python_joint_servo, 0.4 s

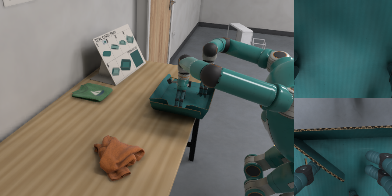R joints 114 56 -61 113 97 -101 -4, 451 -85 864, 0 -1 -100, 3 100 -1, 65, tips 0 -42 145, 12 41 146, -12 40 146. L joints 133 39 -96 80 -72 77 -26, 559 4 817, 0 0 -100, -3 -100 0, 126, tips 0 75 146, 12 -74 147, -12 -74 147. Torso joints 325. Base. Camera 383 1286 1548, 24 -84 -48, -96 -29 3
right.servo_j([1.981, 0.969, -1.067, 1.973, 1.693, -1.756, -0.072])
right.gripper.move(0.065)
right.move_thumb(0.000, -0.042, 0.145)
right.move_index(0.012, 0.041, 0.146)
right.move_middle(-0.012, 0.040, 0.146)
left.servo_j([2.323, 0.680, -1.677, 1.391, -1.257, 1.351, -0.452])
left.gripper.move(0.126)
left.move_thumb(0.000, 0.075, 0.146)
left.move_index(0.012, -0.074, 0.147)
left.move_middle(-0.012, -0.074, 0.147)
torso.move(0.325)
base.move(0.000, 0.000, 0.000)

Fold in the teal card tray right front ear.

right.servo_j([1.974, 0.992, -1.060, 1.964, 1.694, -1.758, -0.099])
right.move_thumb(0.000, -0.042, 0.146)
right.move_index(0.012, 0.041, 0.147)
right.move_middle(-0.012, 0.041, 0.146)
left.servo_j([2.317, 0.676, -1.681, 1.388, -1.259, 1.347, -0.453])
left.gripper.move(0.117)
left.move_thumb(0.000, 0.073, 0.146)
left.move_index(0.012, -0.071, 0.148)
left.move_middle(-0.012, -0.071, 0.147)
